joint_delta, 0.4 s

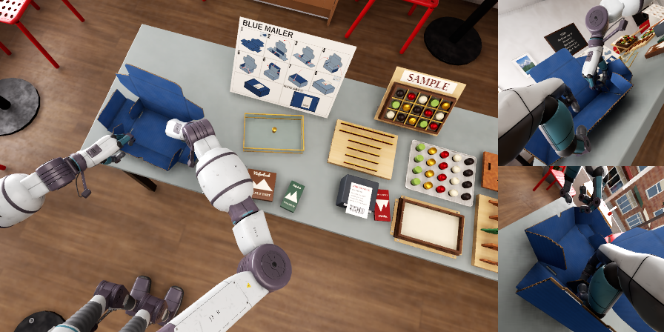R joints 69 38 -67 90 70 -49 -48, 757 -77 842, 34 -7 -94, 11 99 -3, 0, tips 25 47 132, 28 65 135, 9 56 78. L joints 25 40 -33 121 11 -40 27, 628 105 872, 44 -18 -88, -77 42 -47, 20, tips 24 -30 134, 25 -86 135, 9 -54 93. Torso joints 519. Base. Camera 377 -411 1936, 29 6 -96, 29 -96 2

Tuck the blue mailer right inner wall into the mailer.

R500497498496499498500500t501513494i503485490m500500500 L399433540519272495650501t501500499i500500499m500500500 B500500500
